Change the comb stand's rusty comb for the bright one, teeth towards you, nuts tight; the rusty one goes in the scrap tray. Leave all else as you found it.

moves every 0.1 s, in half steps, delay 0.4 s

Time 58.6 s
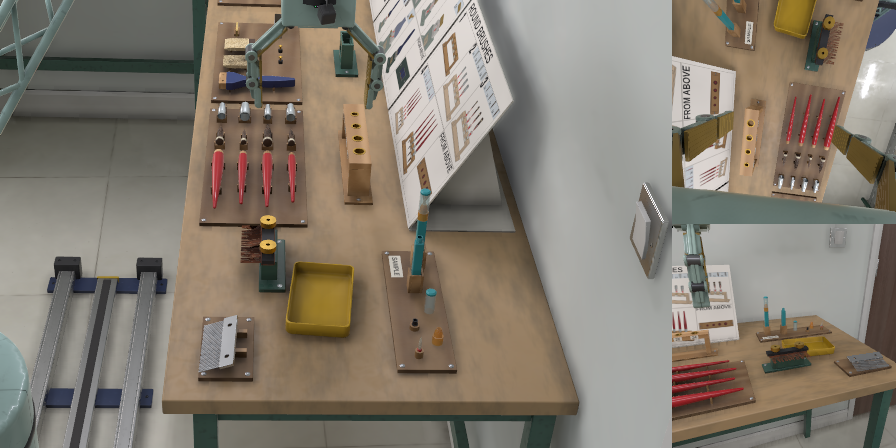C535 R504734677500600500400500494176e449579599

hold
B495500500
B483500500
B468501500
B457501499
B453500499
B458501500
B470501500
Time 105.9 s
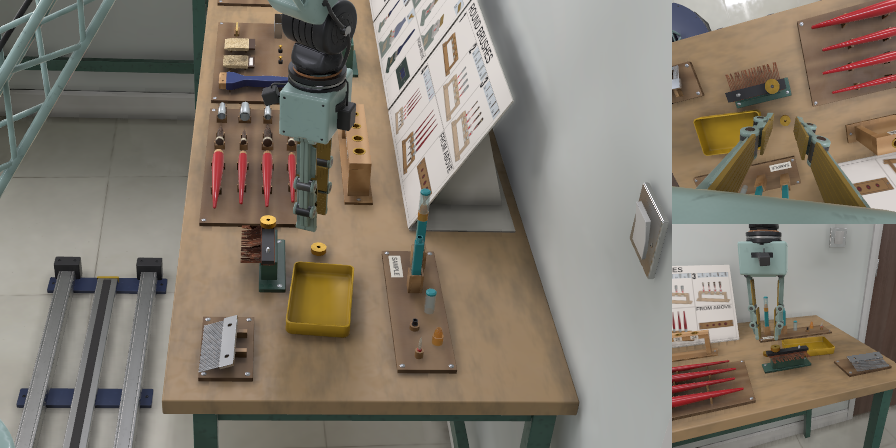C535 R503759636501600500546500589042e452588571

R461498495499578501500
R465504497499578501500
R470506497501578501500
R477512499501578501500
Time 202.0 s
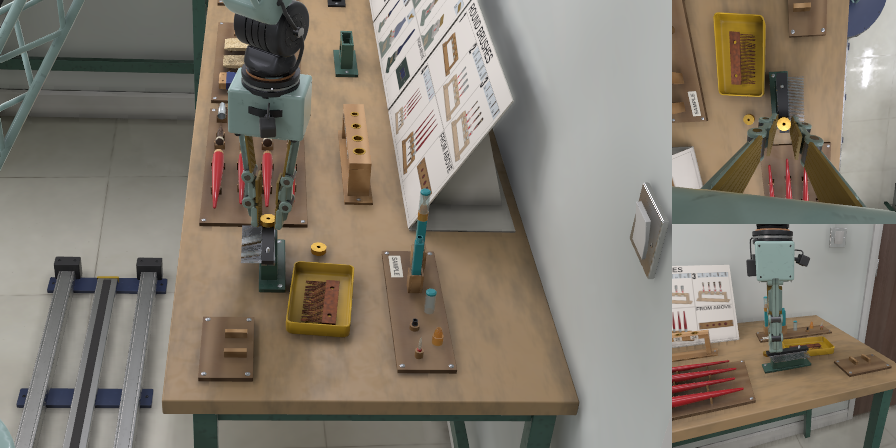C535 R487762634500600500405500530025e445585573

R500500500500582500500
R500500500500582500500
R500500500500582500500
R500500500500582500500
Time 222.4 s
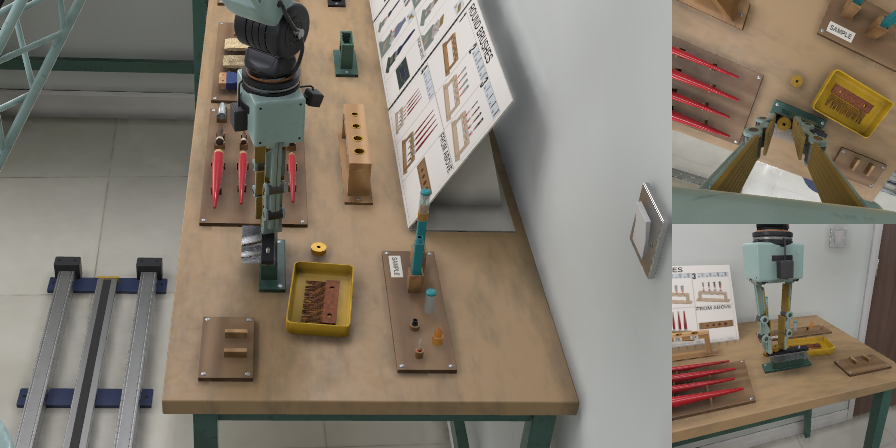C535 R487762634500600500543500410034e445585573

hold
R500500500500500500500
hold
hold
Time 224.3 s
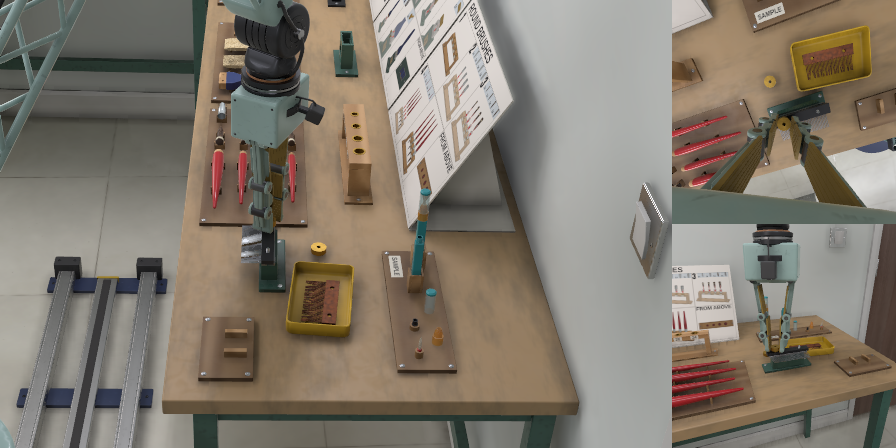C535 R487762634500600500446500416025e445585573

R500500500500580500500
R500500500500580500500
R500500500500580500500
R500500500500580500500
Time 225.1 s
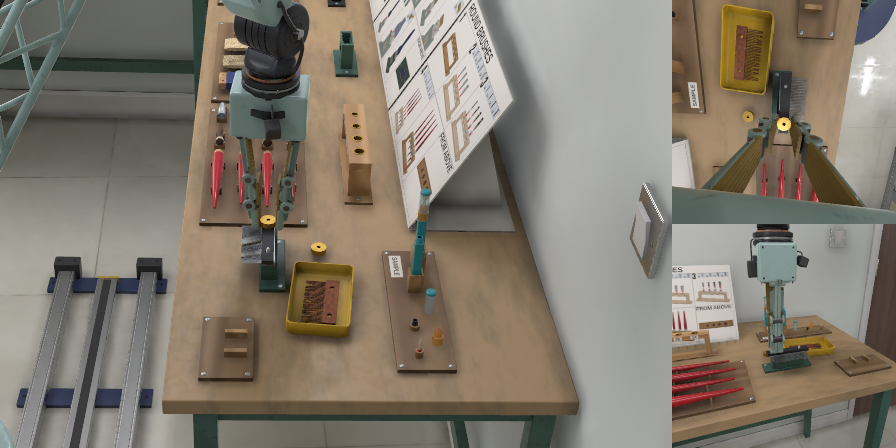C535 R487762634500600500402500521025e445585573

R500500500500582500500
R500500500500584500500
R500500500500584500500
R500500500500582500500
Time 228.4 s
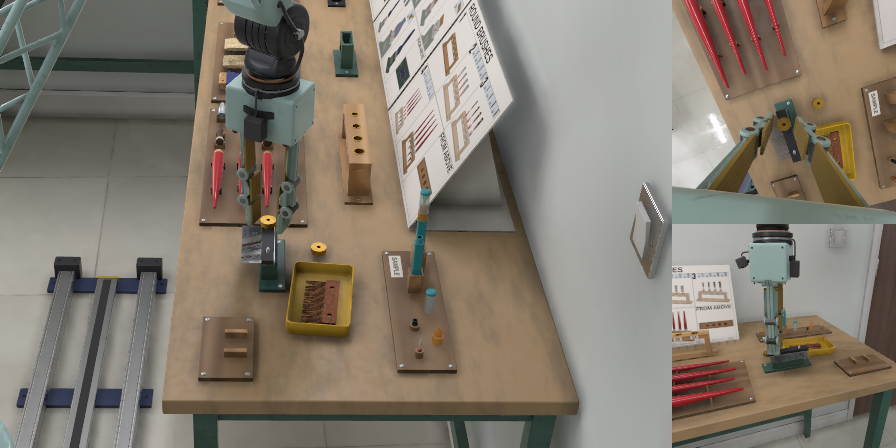C535 R487762634500600500591500459042e445585572

R527492503500422500500
R532498503500422500500
R535500503500424500500
R537504504500424500500
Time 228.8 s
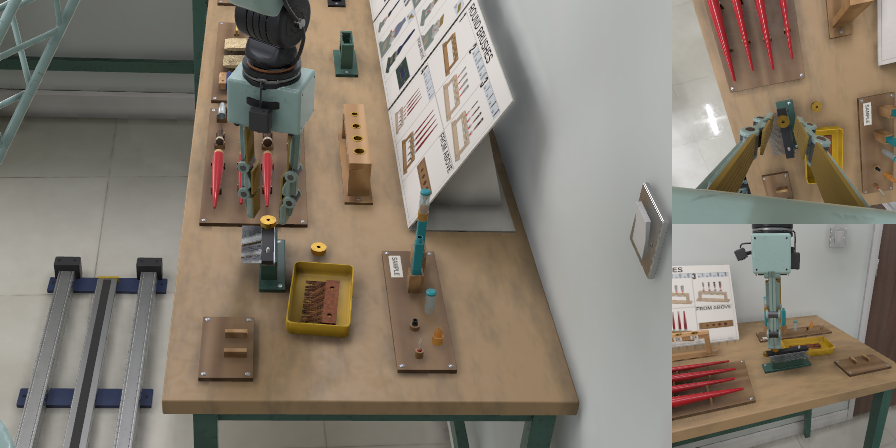C535 R488757634500600500599500485042e445583570

R538508503500422500500
R538512503499422499500
R535514503500424497500
R532520503501424499500
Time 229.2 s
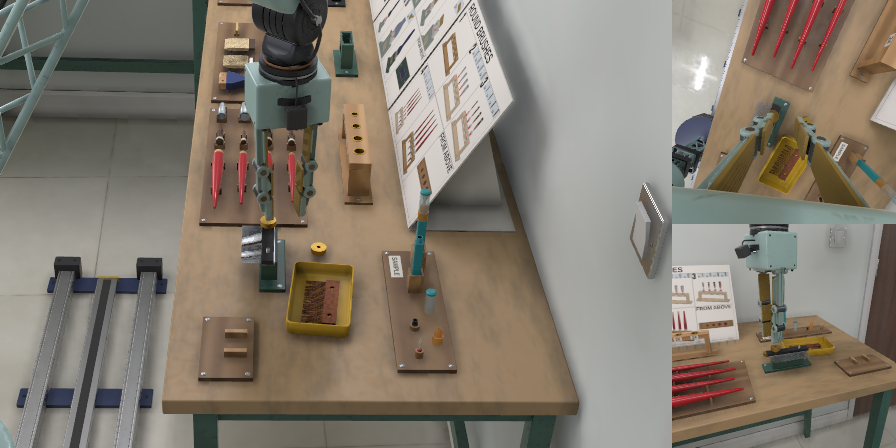C535 R495757635500600500591500542042e449585570

R530526503501422499500
R524530503501422499500
R515530502501424499500
R511528501501424499500
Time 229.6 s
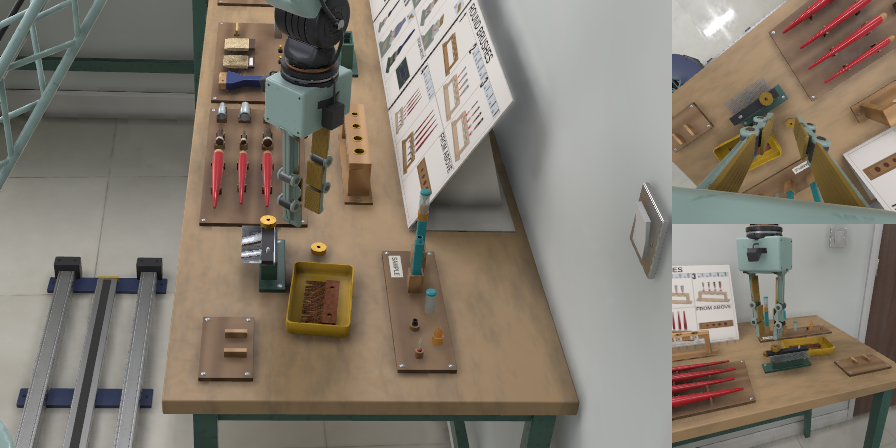C535 R503759636500600500552501585042e454590572

R506526500500422497500
R503520500500422497500
R501518501500424500500
R501514499500424500500
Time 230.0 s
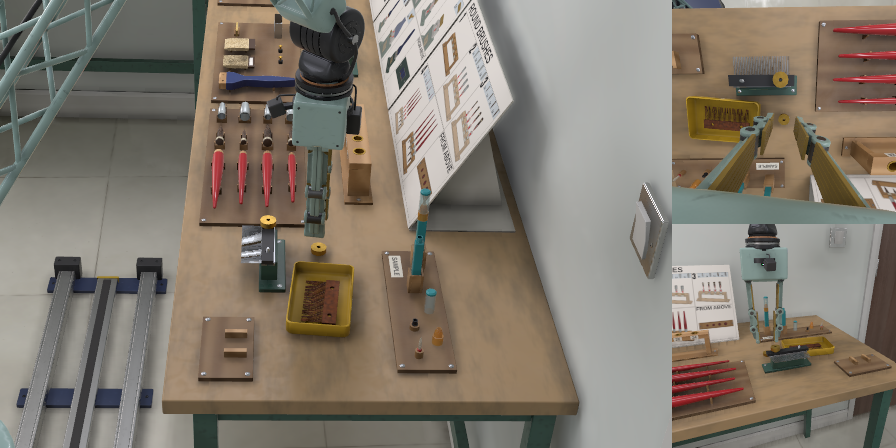C535 R507766636499600500497500600042e458594574

R501510499500426500500
R500504500500450500500
R500502500500480500500
hold
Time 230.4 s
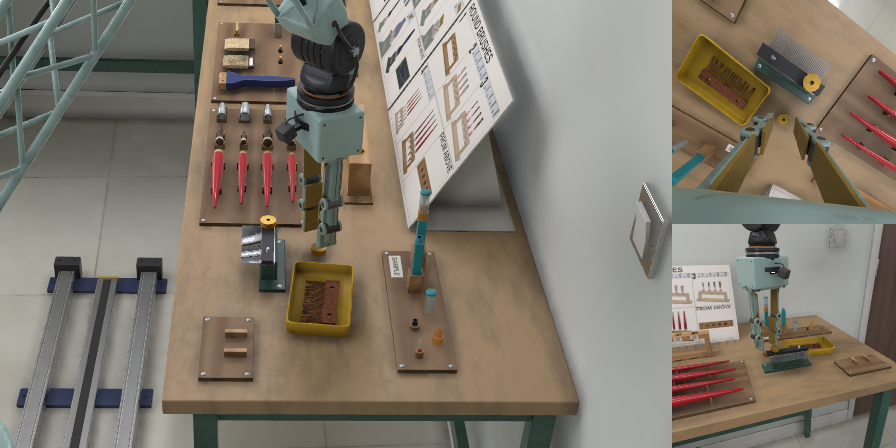C535 R508770636500600500442500582042e460597576

hold
R501512501
R500524500
R500526500
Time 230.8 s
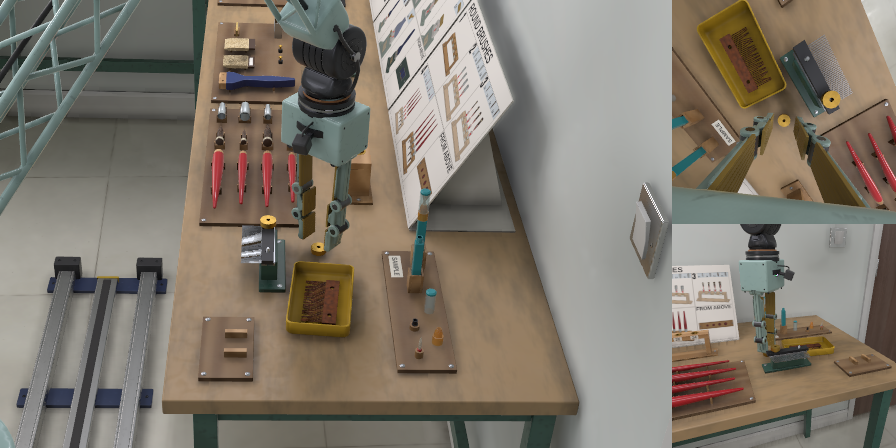C535 R508771636500600500420500560042e460597576

R500516500
R500510500
R500510500
hold
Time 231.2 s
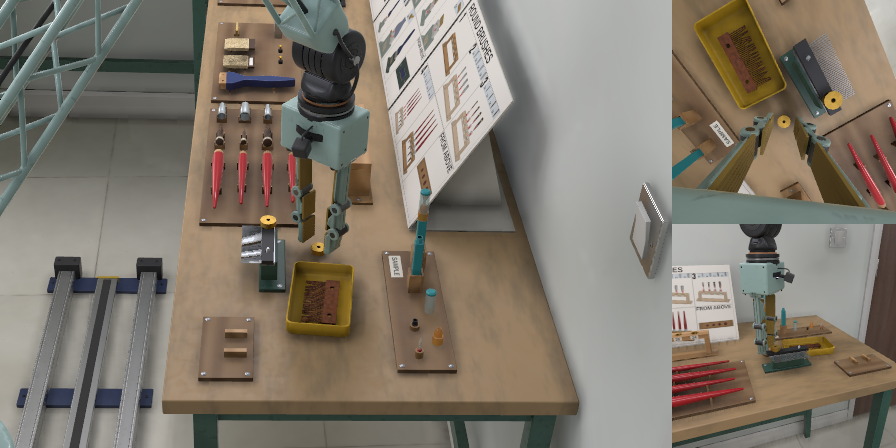C535 R508775636500600499421500561042e461599578

R500502500
R500500500501500499473
hold
R500500500500500500500
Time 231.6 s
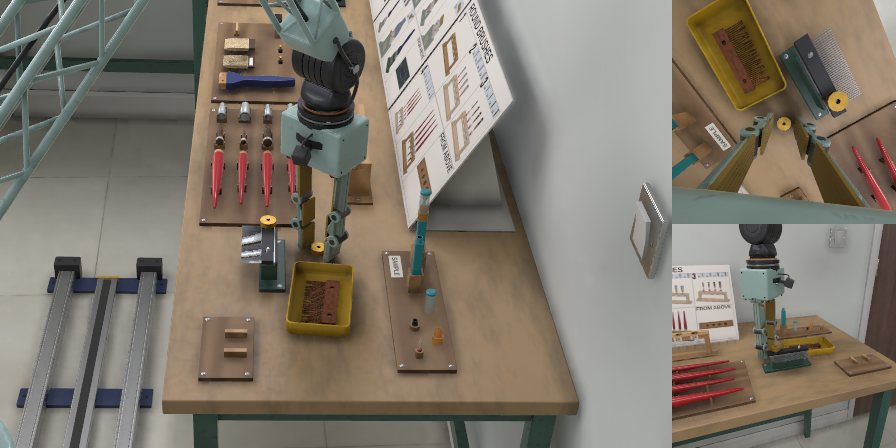C535 R508777636500600500421500561042e462600578

hold
hold
hold
hold
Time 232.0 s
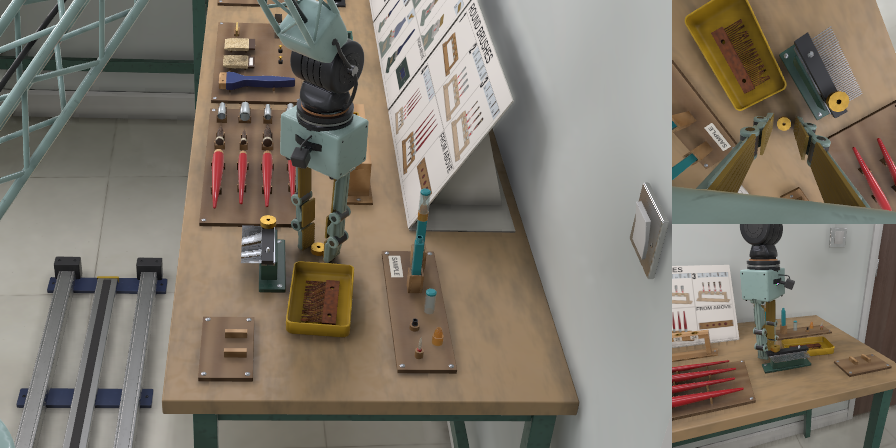C535 R508777636500600500421500561037e462600578

hold
R500488500
R500478500500494500500
R499472499500468500500
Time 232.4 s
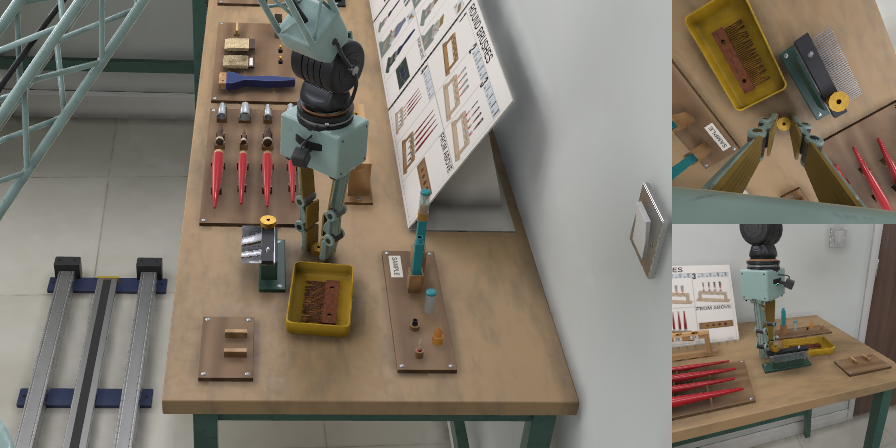C535 R508777636500600500421500561025e462600578

R499474499500440500500
R499470499500426500500
R497466497499424501500
R492462494499422501500
R489460491500424500500
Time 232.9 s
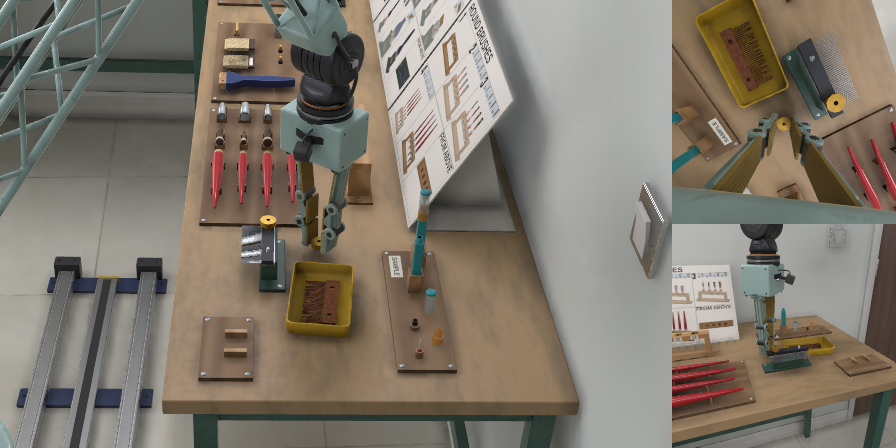C535 R508773636500600500412500547025e460597576

R484460485500424500500
R480466481499422501500
R477472478499424501500
R474478475499424501500
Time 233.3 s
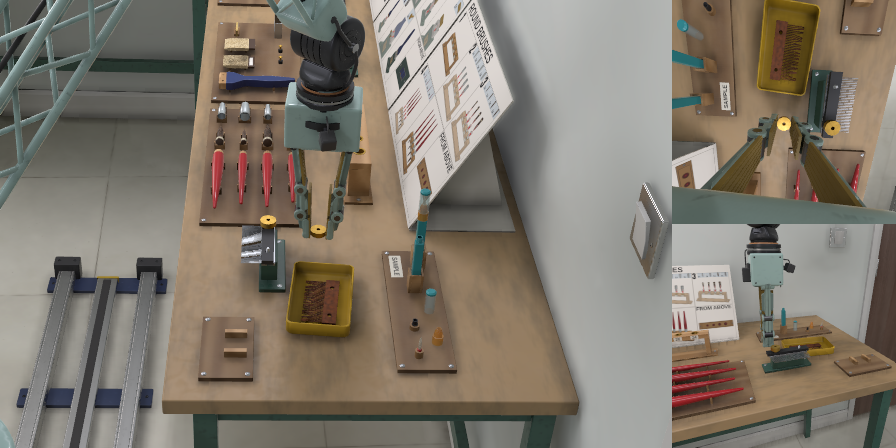C535 R507765635500600500400500491025e457592572

R471484475499424501500
R469488472499424501500
R467494470499422501500
R466496469499422501500
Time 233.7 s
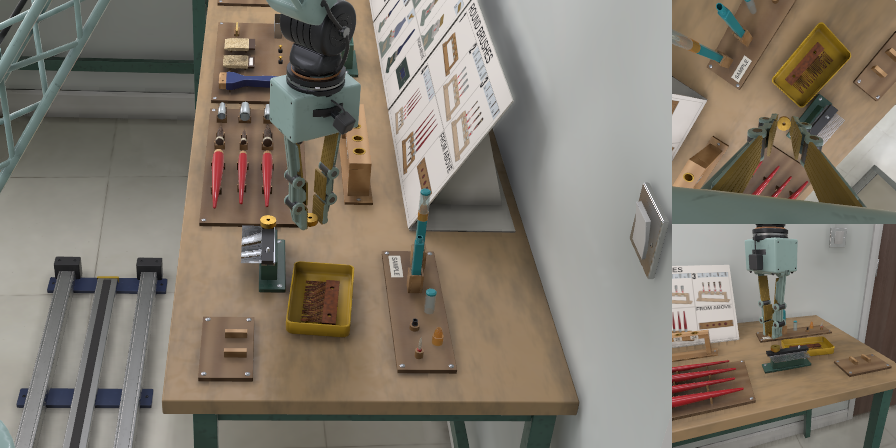C535 R502758630500600501422501438025e452585567

R467498470499424501500
R469500472499424501500
R473502473499424501500
R476508476499422501500
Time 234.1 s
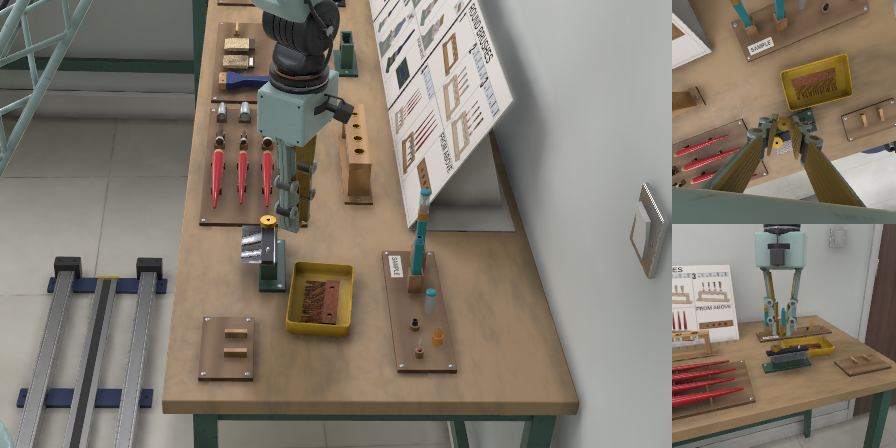C535 R496756624500600501469501405025e448580564

R482512484499422501500
R489514491500430500500
R496510496500456500500
R499506499
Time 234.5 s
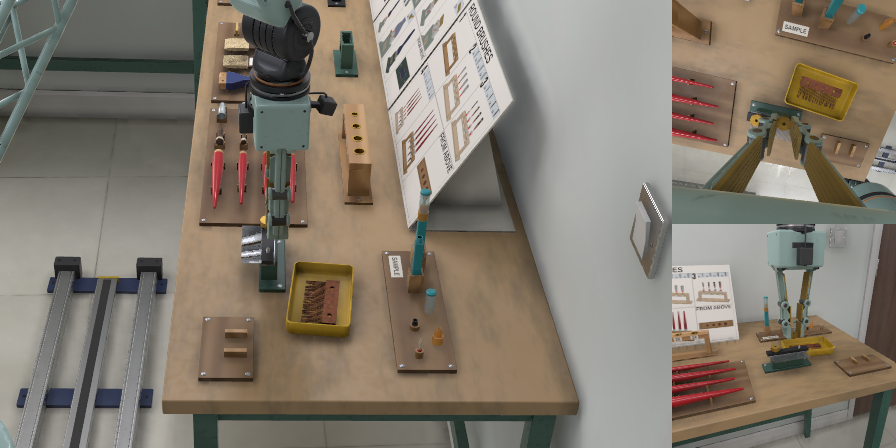C535 R489756618500600500526500404025e445577561

R500506500
R500508500
hold
hold
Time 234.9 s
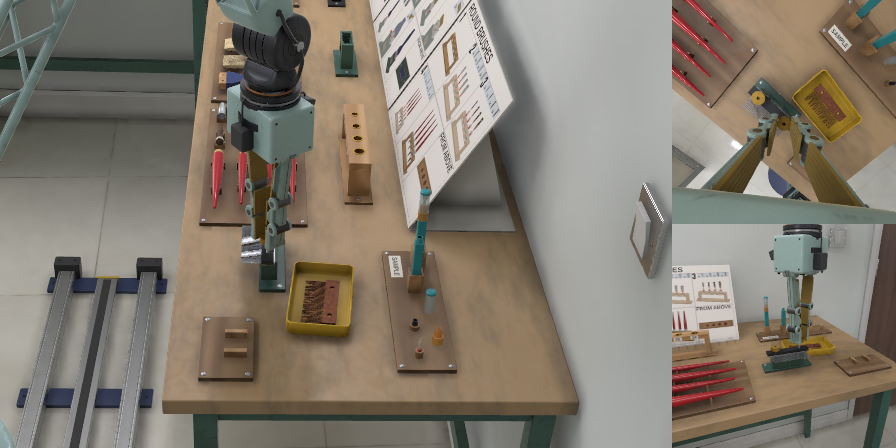C535 R487759616500600500563500423025e445578562

hold
R501502499
R501504499
R500506500
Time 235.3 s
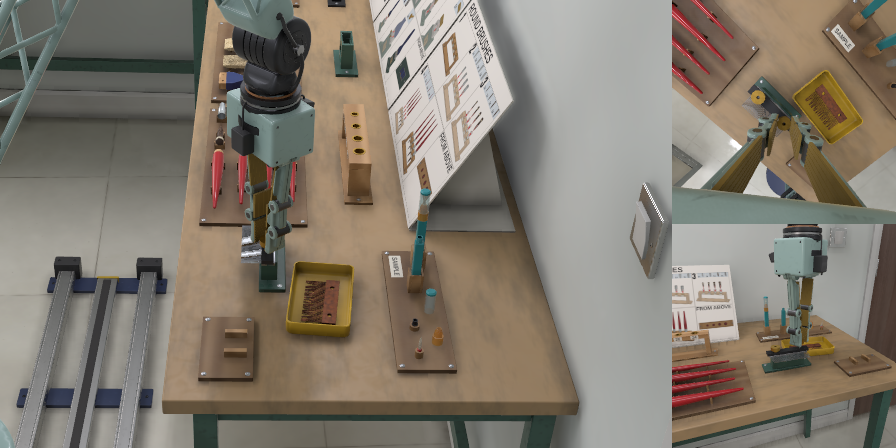C535 R487760616500600500563500422025e446578563

R500506500
R500506500
R500506500
hold
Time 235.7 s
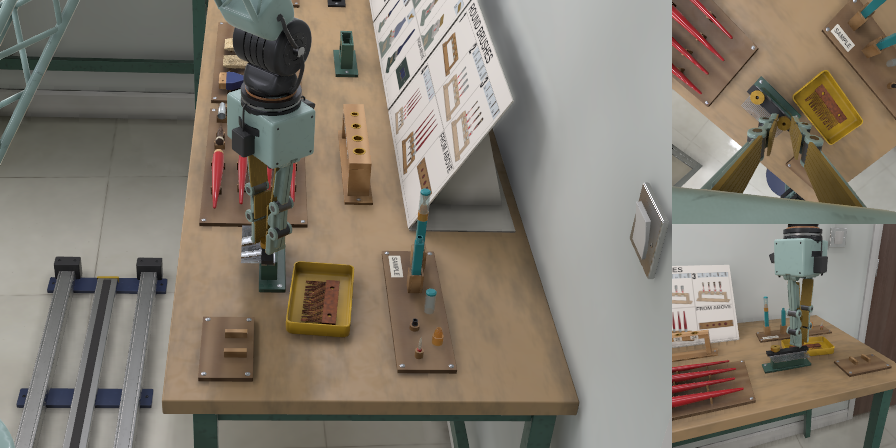C535 R487761616500600500563500422025e446579563

hold
R500502500500534500500
R500502500500568500500
R500502500500582500500
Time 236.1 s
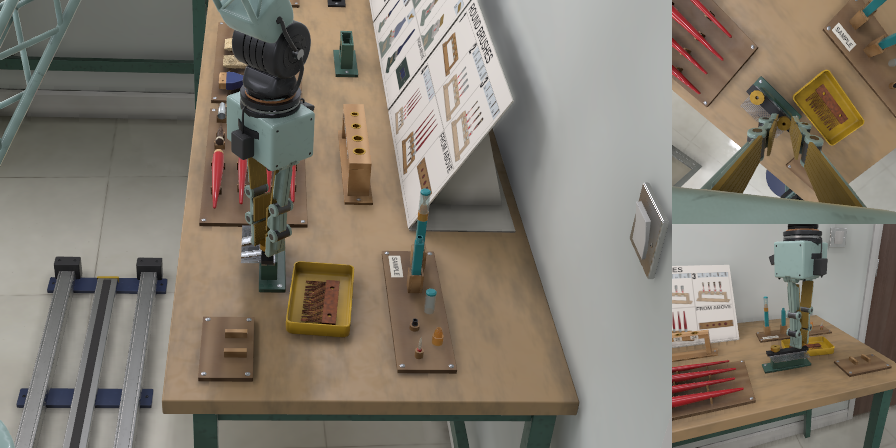C535 R487761616500600500563500422025e447579563

R500502500500584500500
R500502500500584500500
R500502500500584500500
R500502500500584500500
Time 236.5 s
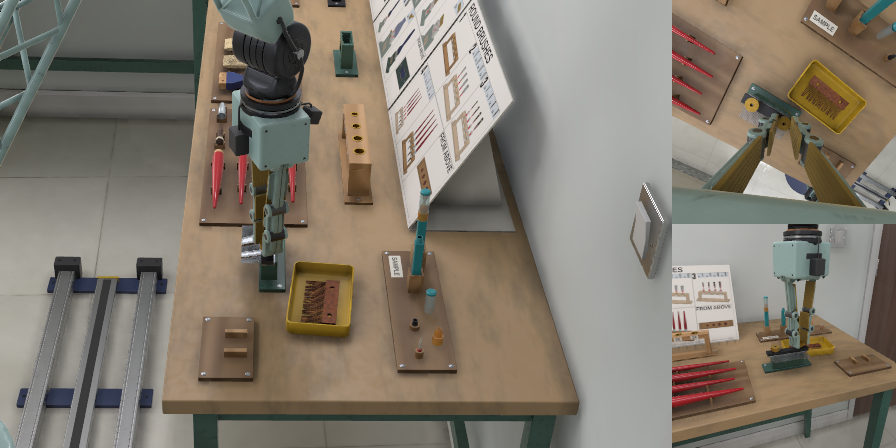C535 R487761616500600500528500404025e447579563

R500502500500584500500
R500502500500584500500
R500502500500582500500
R500502500500584500500
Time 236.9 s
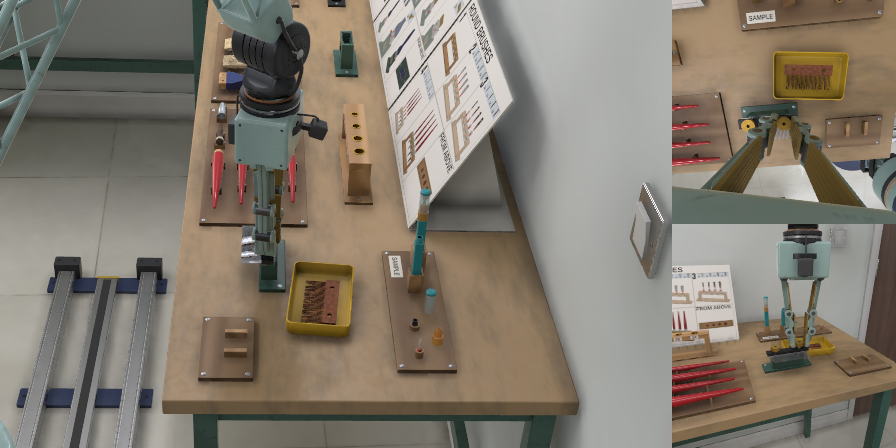C535 R487761616500600500467500406025e446579563

R500502500500584500500
R501502499501584501500
R500502500500584500500
R500502500500584500500
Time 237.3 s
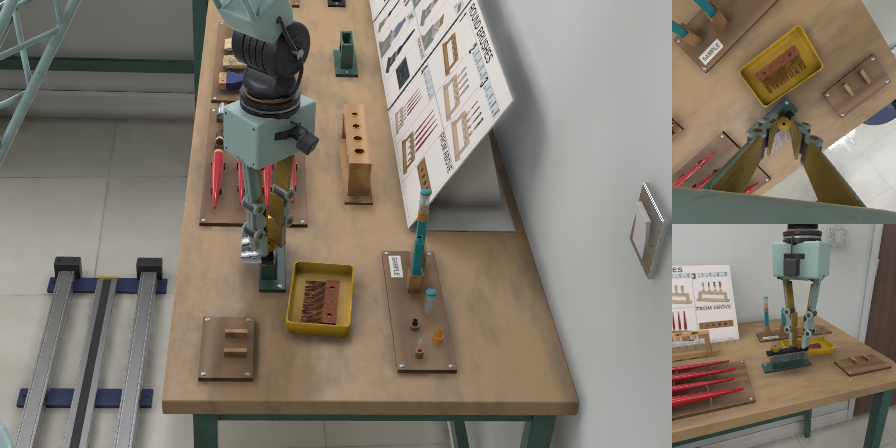C535 R487761616500600500418500443025e446579564

R500502500500582500500
R500502500500582500500
R500502500500584500500
R500502500500582500500
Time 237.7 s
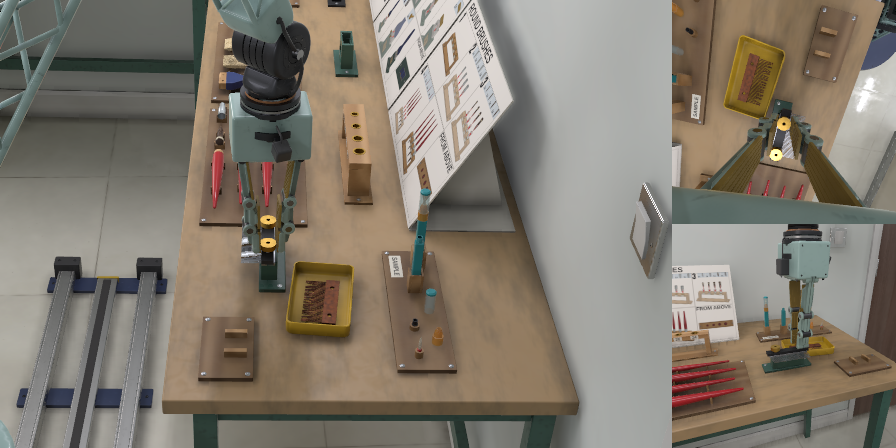C535 R487761616500600500400500502025e446579564

R500502500500582500500
R500502500500582500500
R500502500500582500500
R500502500500582500500
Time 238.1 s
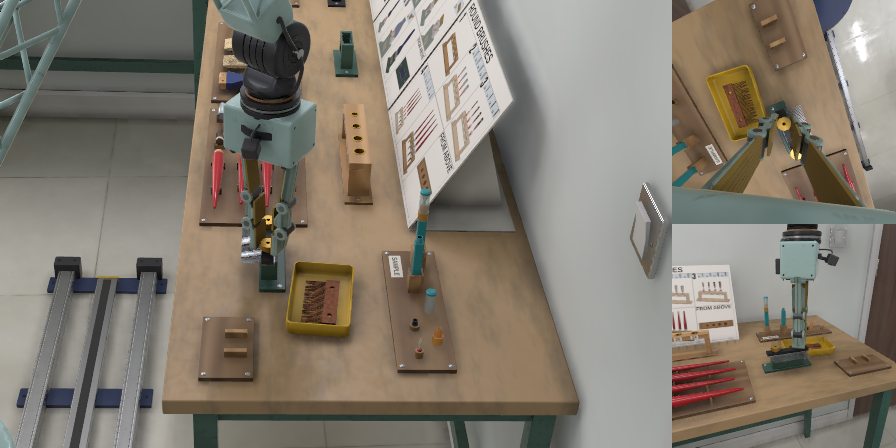C535 R487761616500600500420500560025e446579564

R500502500501582501500
R500502500500582500500
R500502500500584500500
R500502500500584500500
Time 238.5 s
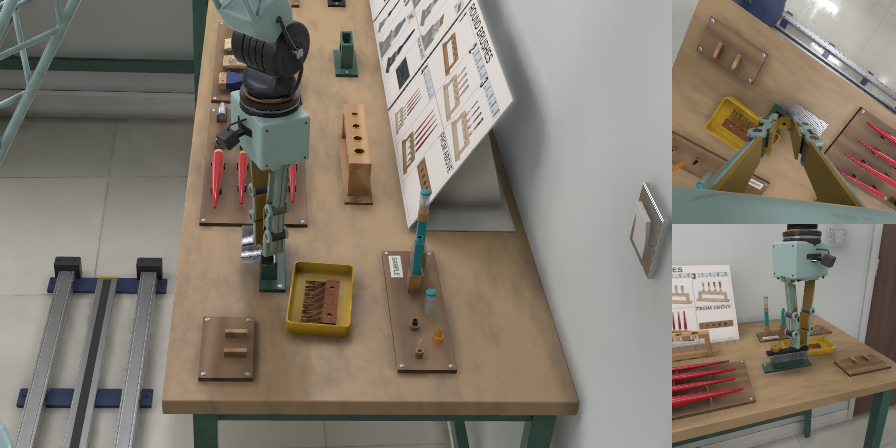C535 R487761616500600500469500595025e446579564

R500502500500582500500
R500502500500582500500
R500502500500582500500
R500502500500582500500
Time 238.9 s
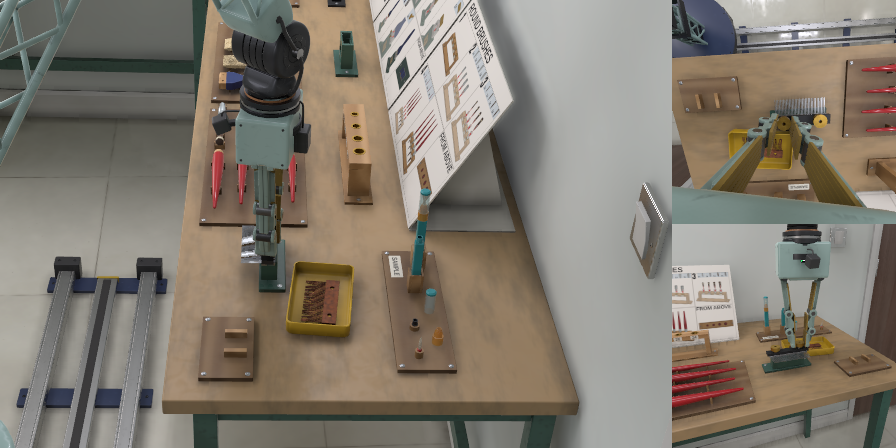C535 R487762616500600500531500595025e447580564

R500502500501582499500
R500502500501582499500
R500502500500582500500
R500502500500582500500
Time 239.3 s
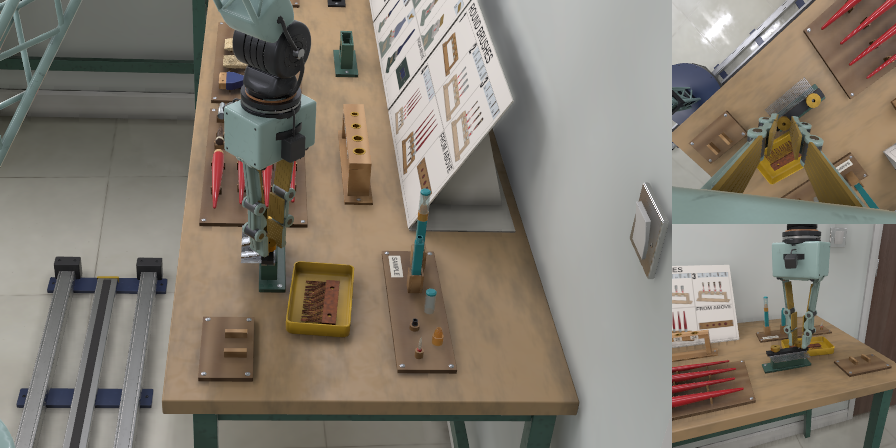C535 R487762616500600499580500560025e447580564

R500502500500582500500
R500502500500582500500
R500502500500564500500
R500502500500532500500
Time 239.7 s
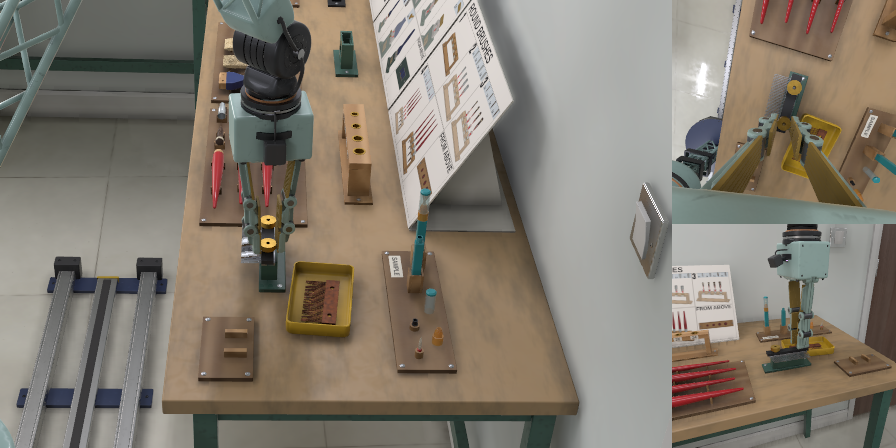C535 R487762616500600500600500502025e447580564

hold
hold
R500500500500494500510
R501500501500486500509
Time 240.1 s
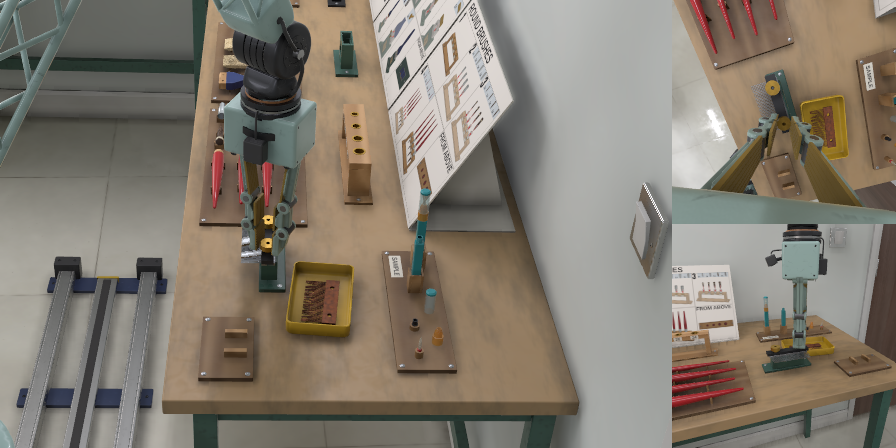C535 R487762616500600500591500458025e447580564

R501500501500460500500
R500500500500434500500
R500500500500420500500
R500500500500418500500
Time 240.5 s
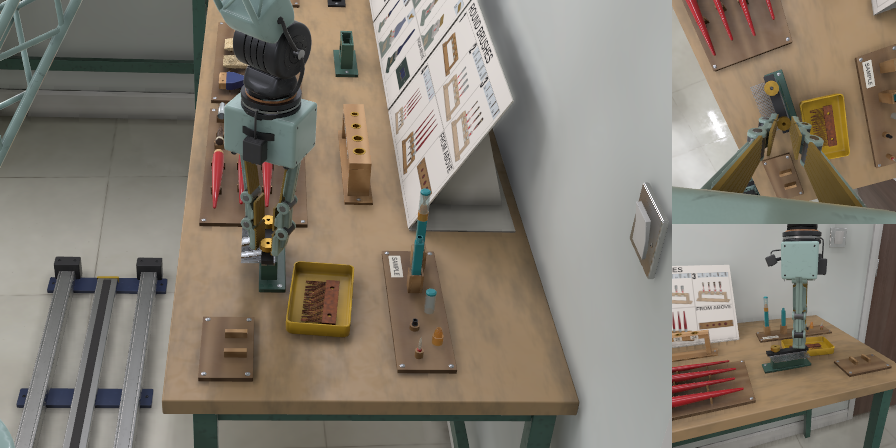C535 R487762616500600500592500462033e447580564

R500500500500420500500
R500500500500420500500
R500500500500418500500
R500500500500418500500
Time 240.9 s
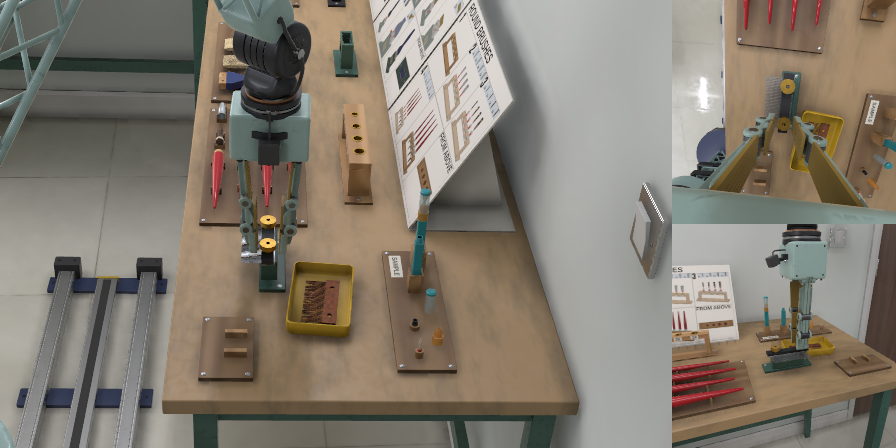C535 R487762616500600500599500516034e447580564

R500500500500420500500
R500500500500420500500
R500500500500418500500
R500498500500418500500
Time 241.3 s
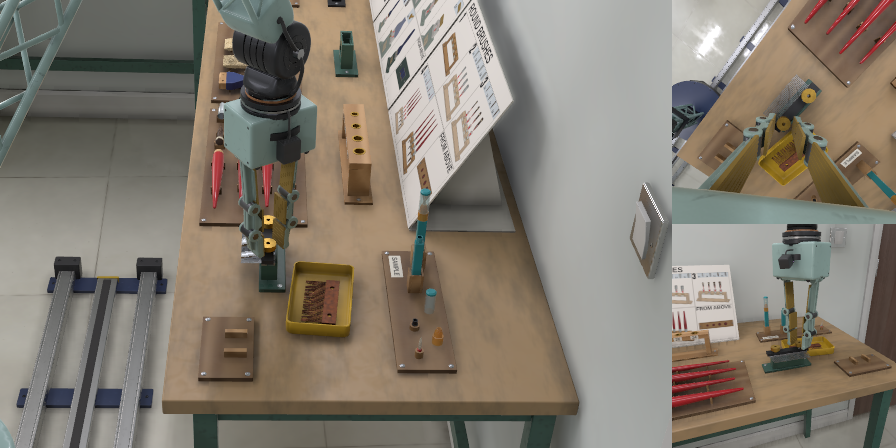C535 R487762616500600500572500570034e447580564

R500500500500420500500
R500500500500420500500
R500500500500420500500
R500500500500420500500
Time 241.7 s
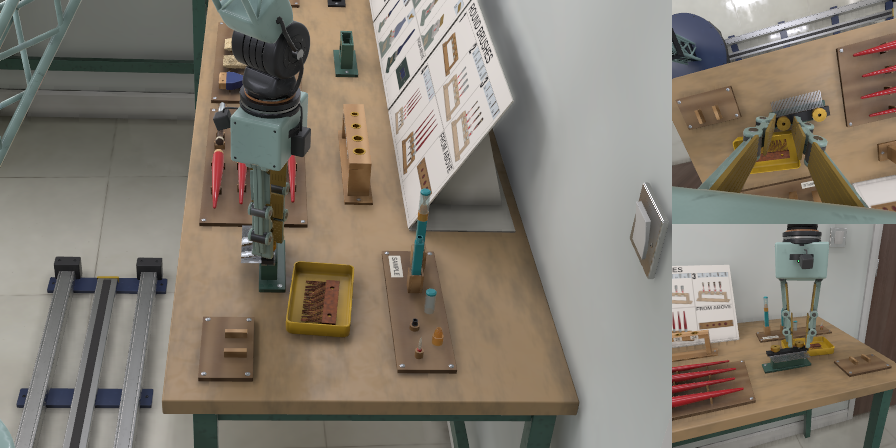C535 R487762617500600500518500598034e446579564

R500500500500420500500
R499500499500418500500
R499500499500418500500
R500500500500420500500
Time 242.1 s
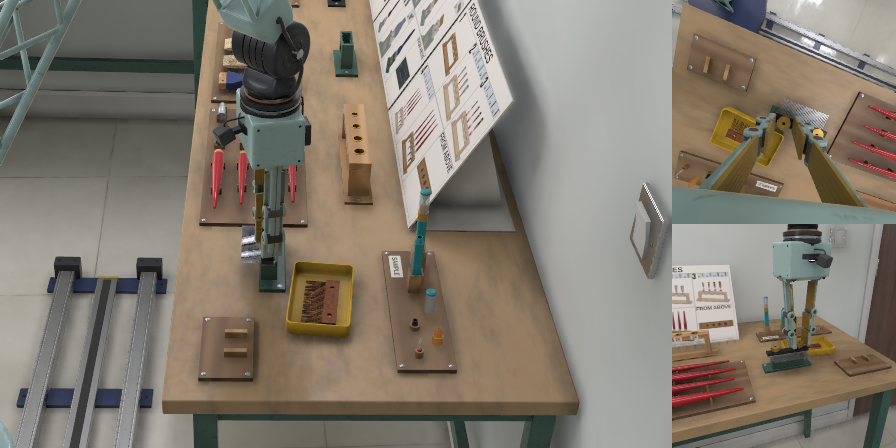C535 R487762617500600500459500591034e446579564

R501500501500420500500
R500500500500420500500
R500500500499420499500
R500500500499420499500
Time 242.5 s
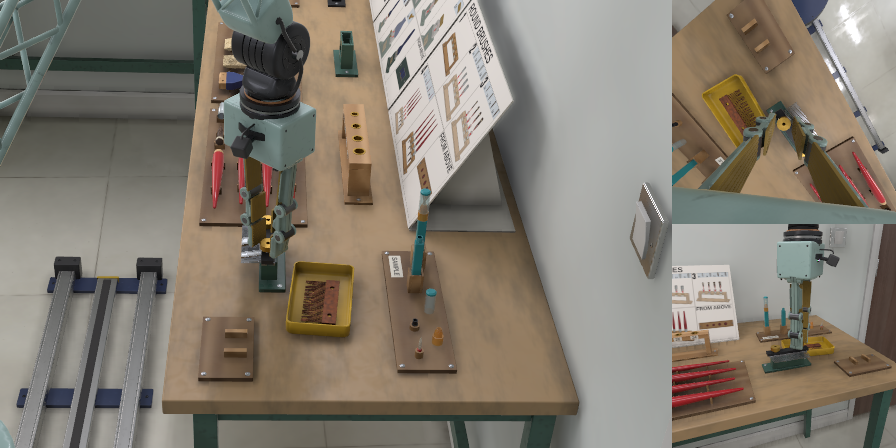C535 R487762616500600501414500551034e447579563

R500500500500418500500
R501500499500418500500
R500500500500420500500
R499500501500420500500
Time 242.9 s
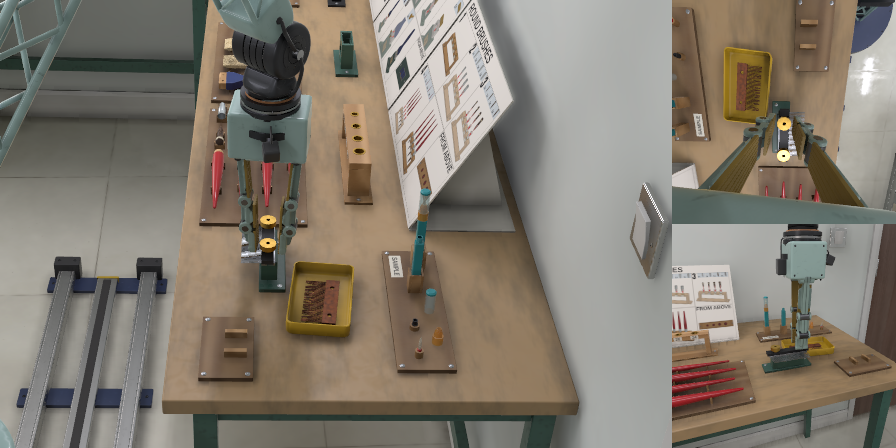C535 R487761617500600500400500493034e446579564

R500500500500418500500
R500500500500418500500
R500500500500420500500
R500500500500428500480
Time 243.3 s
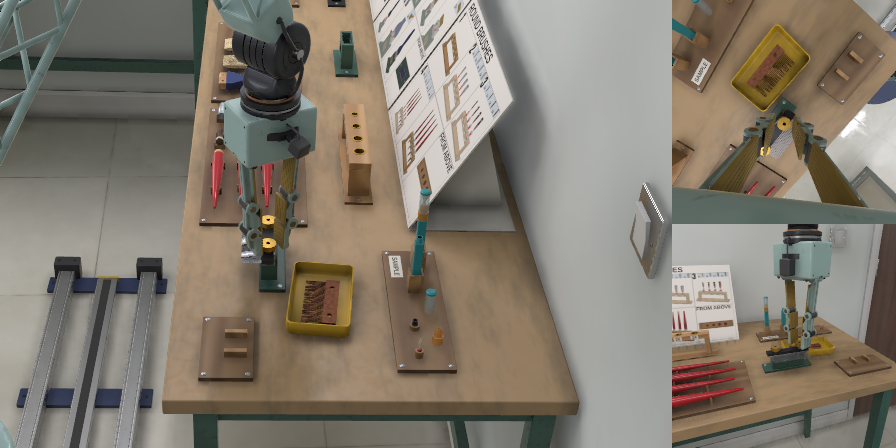C535 R487762617500600500423500437034e447579564

R500500500500452500500
R500500500500486500500
R500500500500532500500
R500500500500568500500
